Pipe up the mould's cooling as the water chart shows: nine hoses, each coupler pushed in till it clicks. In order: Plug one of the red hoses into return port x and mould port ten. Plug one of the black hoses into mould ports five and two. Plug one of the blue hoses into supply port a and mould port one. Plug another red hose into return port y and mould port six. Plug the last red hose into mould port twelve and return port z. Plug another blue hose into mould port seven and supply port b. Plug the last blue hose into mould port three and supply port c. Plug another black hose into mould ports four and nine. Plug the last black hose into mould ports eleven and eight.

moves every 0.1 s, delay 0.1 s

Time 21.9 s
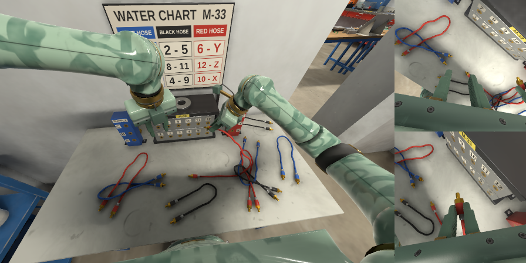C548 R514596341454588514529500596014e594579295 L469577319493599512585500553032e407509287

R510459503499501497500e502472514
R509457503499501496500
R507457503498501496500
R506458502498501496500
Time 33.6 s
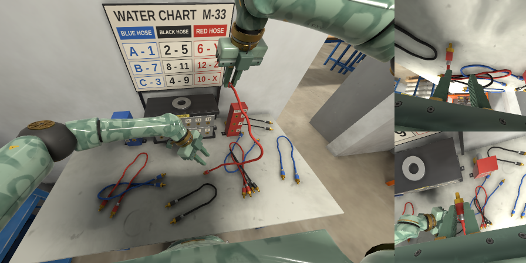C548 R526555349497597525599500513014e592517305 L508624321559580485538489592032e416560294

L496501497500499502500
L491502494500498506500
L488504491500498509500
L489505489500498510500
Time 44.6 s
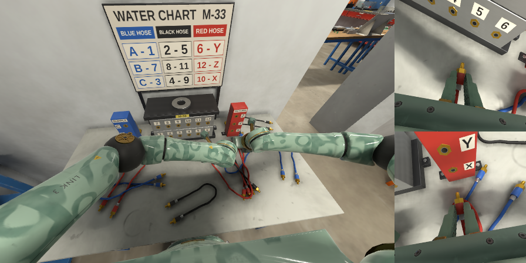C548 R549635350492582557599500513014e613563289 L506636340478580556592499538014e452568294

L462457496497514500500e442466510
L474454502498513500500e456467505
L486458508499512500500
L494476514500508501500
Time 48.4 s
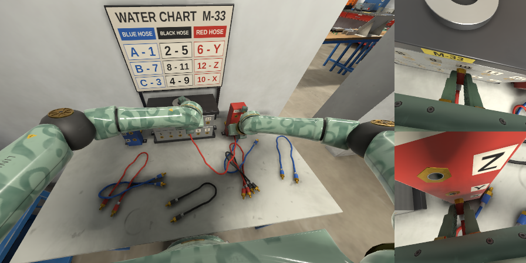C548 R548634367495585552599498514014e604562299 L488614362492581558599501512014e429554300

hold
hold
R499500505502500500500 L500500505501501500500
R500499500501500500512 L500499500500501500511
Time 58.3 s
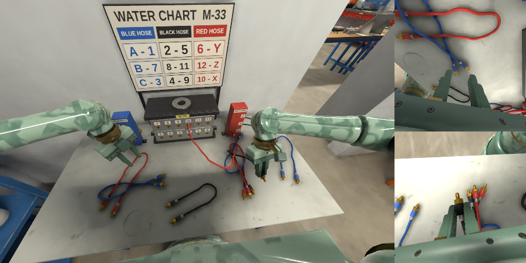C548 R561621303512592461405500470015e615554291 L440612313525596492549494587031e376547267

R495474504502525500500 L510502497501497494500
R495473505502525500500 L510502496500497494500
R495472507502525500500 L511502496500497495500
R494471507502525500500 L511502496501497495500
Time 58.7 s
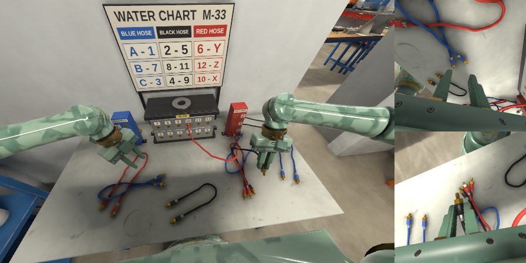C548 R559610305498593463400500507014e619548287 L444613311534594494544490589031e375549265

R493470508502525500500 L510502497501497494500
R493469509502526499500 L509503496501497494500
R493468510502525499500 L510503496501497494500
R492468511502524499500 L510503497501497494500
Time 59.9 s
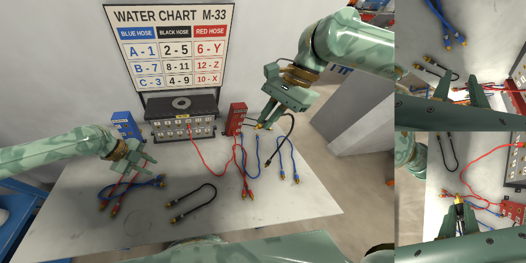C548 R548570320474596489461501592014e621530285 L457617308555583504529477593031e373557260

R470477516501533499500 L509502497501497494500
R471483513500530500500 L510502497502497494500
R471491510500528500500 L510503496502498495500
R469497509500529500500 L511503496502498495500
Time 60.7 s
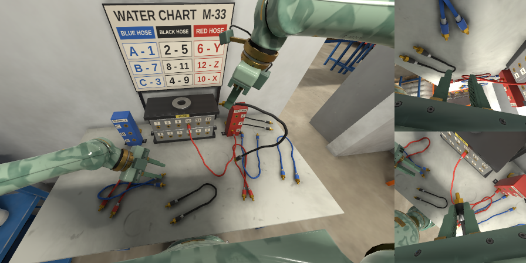C548 R521561330479597513552500585014e603513297 L466619305566574511519469593031e373562257

R468500501500538501500 L511504497502498496500
R470500498500537501500 L510505497501499497500
R476500497500530500500 L510506497501499497500
R481504496500523500500 L509506498501499498500
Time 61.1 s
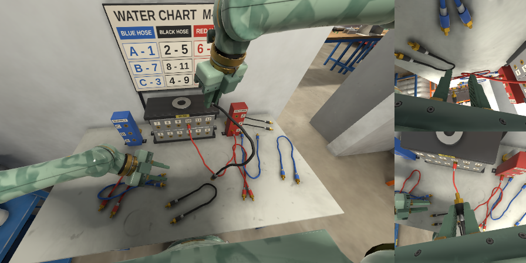C548 R509561331488597523588500547014e587502301 L470621304570570514516466593031e374565257

R484524496499519500500 L510506498501499498500
R486545495499518500500 L510506498
R488556496500515500500 L509507499
R491554496500511501500 L509506499500499499500
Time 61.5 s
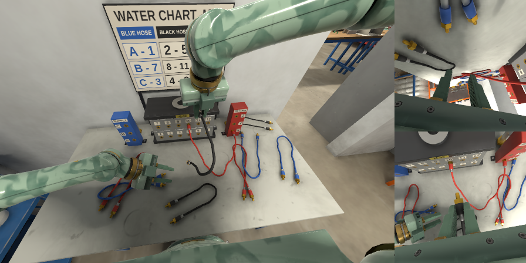C548 R502573330496597525598499520014e574499303 L474624304571569516514464592031e376568257

R496541497 L508506499
R499526498 L507506498
R500519499500500500500 L506504499
R500518499 L504502499
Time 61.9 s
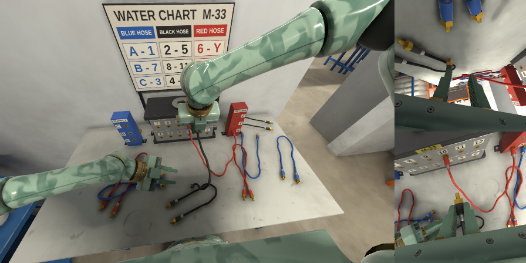C548 R500589329497597526599500513014e568506308 L477627303572568516513464593031e378571259

R500511499 L501501500
hold
hold
hold
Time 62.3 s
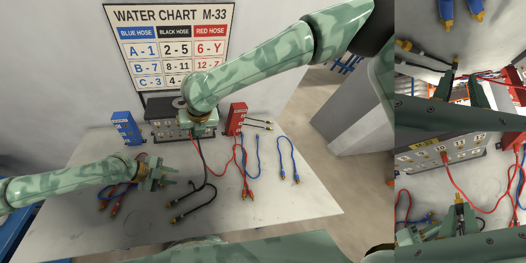C548 R501593329497597526599500513014e567508309 L478627304571568516513464593031e379572259

hold
hold
L501501499
L505508499501499500500
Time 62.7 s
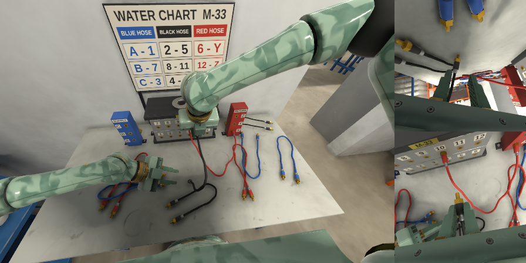C548 R501593329497597526599500513014e567508309 L478627304571568516513464593031e379572259

L511516500501497500500
L519521500500496500500
L524522499500496500500
L524517499501497500500
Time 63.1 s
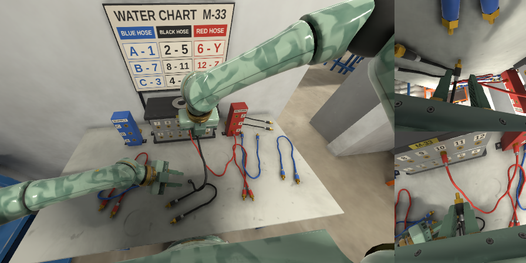C548 R501593329497597526599500513014e567508309 L484634304571568519509464593031e382577260

L520509500501498500500
L513503500
L507501500
R500500500
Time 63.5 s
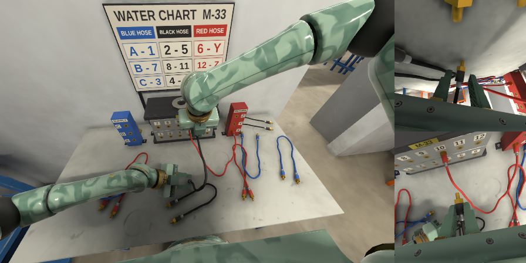C548 R501593329497597526599500513014e567508309 L491638304570568521507463593031e389585261

L501500499
hold
L500499499500500500468
L500499500
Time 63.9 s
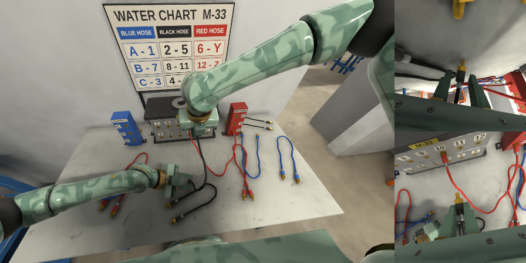C548 R501593329497597526599500513014e567508309 L492638304570568521507463593031e389585261

hold
L500500500
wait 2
L492492500
L484484501500502502500
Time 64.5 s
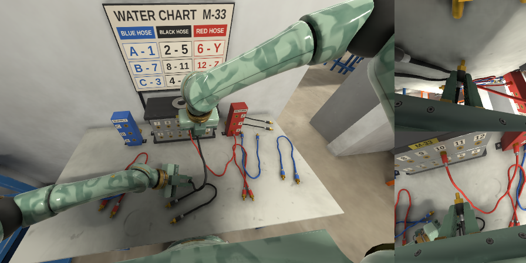C548 R501593329497597526599500513014e567508309 L492638304570568521507463593014e389585261

L478479506499506509500
R500500500500500501500 L477480510498511516500
R501502503502500503500 L479485514499516522500
R502505507506500507500 L483491517501518526500e516464541
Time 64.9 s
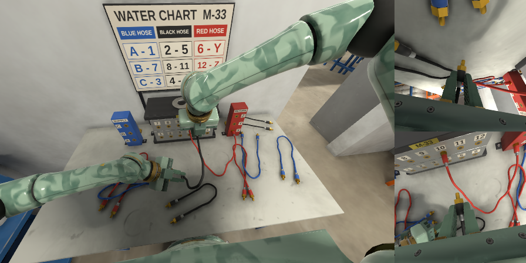C548 R501593329497597526599500513014e567509309 L483631306564576516518466592014e385576266

R503509509510501511500 L486495518503519527500
R504512510512502514500 L487496519506520527500
R509516509513503517500 L487496520508521526500
R516519507513503518500 L488495521511520525500
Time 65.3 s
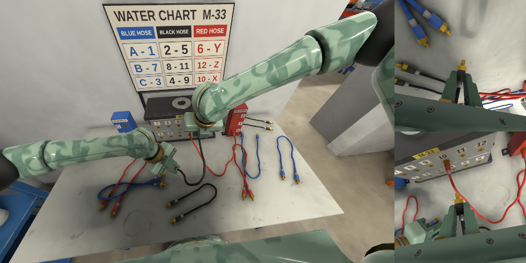C548 R501597333484591537598512513014e574513310 L476628313535594506552475581014e393563281

R524522504510503516500 L489495522513520523500
R526526503507502514500 L490494522515521522500
R517533506504502510500e529541493 L490494522517522520500
R504539510502501506500e508537499 L491494523518521518500
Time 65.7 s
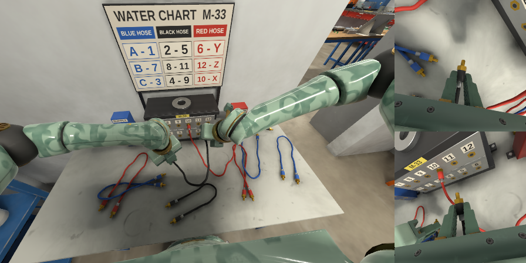C548 R509606335466579550594533512014e592529308 L471626322505598517580486558014e402555290

R493542513501501503500e494536504 L490497525519521516500
R488541513501500502500e485533506 L492500526520521514500
R487536512e482528506 L494508524518519511500
R487530511e482523505 L496515523515516508500
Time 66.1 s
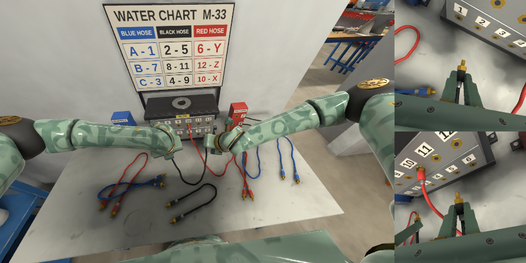C548 R508623340462576552592538512014e591544309 L468625333491590543596495529014e406554292

R488522508e485518503 L497519517509510504500
R491515506e488512502 L498518511504504501500
R496508502e493506501 L500512504
R499503500e497501501
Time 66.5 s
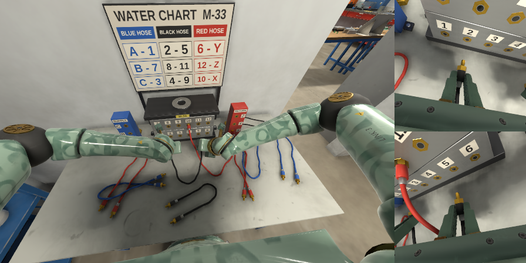C548 R504633344461576552592538513014e585552310 L466632341492582556599501513014e407559291

hold
R500499500
R500499500500501500500
hold
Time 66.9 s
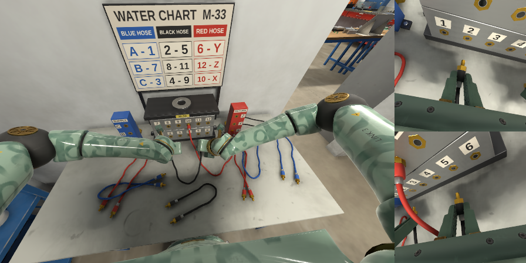C548 R503634344461576552592538512014e584552311 L466633341492582557599500513014e407560291

hold
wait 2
R500499505 L499499505
R500498512500499500500 L498498511
R499498518500499499500 L498497516500501501500
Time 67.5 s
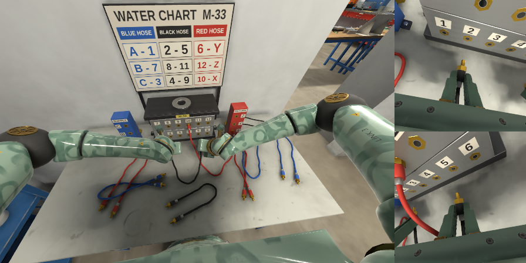C548 R503634345462576553592538512014e584552311 L466633342492582557599500513014e407560291

R499498521 L498498518
R498498518 L498498516
R499499514 L498499512
R498500510 L499500510501500500500
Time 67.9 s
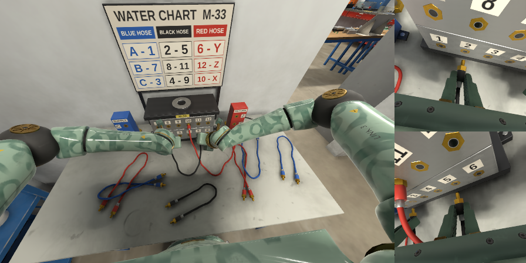C548 R503634353462576552592537512014e581550312 L465633348492582556599501513014e408559291

R498501509 L499501509
R498502508e491497503 L499502508
R498502507e493497502 L499502507
R499500506 L499500506
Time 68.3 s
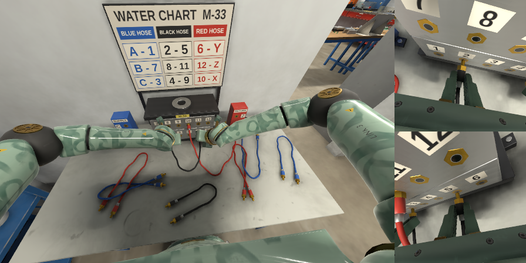C548 R502634357462576552592537512014e579549313 L465633353492582557599501513014e410560292

R498499507 L499500508
R498500507 L499500507
hold
hold
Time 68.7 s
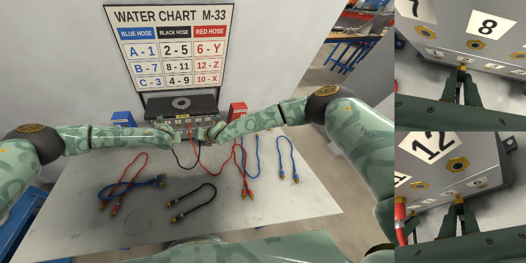C548 R502634359462576552592537512014e577549314 L464633355492582557599501513014e410560293

R498500506500499500500 L499500507
R498500510 L499500511
R497500513 L498500514
R497500515 L498500516
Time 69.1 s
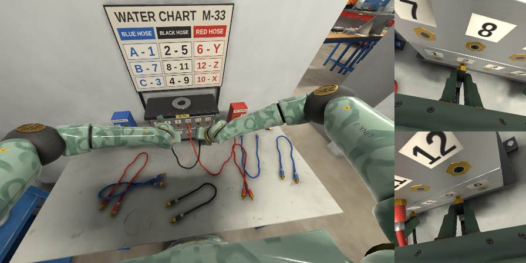C548 R502634360462577551592537512014e576548315 L464633356492582556599501513014e411560294

hold
R497500510
hold
hold
R499500505 L499500505501500500500
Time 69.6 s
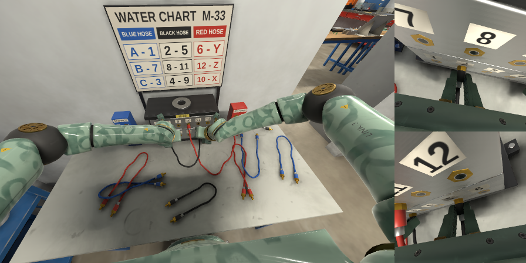C548 R502634362462577551592537512014e575548315 L464633357492583555599501513014e411560294

R500500500501500500510 L499499500501500500512e498496501
R500499499500500500507 L500499499
hold
hold
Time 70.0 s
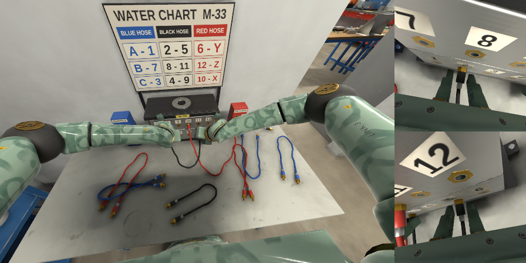C548 R502634360462577551592537512021e577547313 L464633355492583555599501513026e411558292

R501498498 L500497498
R505488498 L500488498499501500500
R511474498 L500475495500503500497
R517458496500500500503e525471494 L498466483500510500500
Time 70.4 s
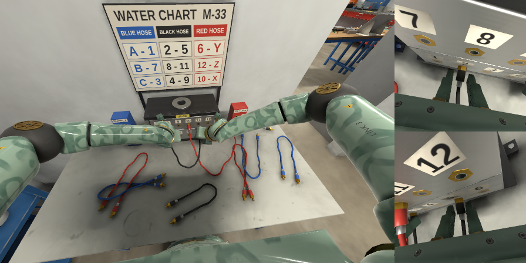C548 R503632360462577551592537512021e578546313 L464631355492583555599501512026e410557293

R520448492499501498507 L495465472500519499500
R517442485497505494500e519457491 L492477462501530499500
R509445475494510489504e502454494 L490491454501537499500
R497464457486514485500 L489501450500540499500
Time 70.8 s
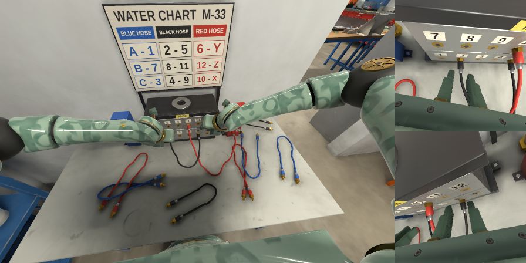C548 R510612357466579551594534509028e587532310 L462619345507582556599501486023e396550287

R489484442478517482500e447454504 L488503449500541499500
R488496438475516484500e447463502 L488505448501542499500
R491498442475514488500 L488508449501541499500
R496502456480510493500 L491520459500533499500
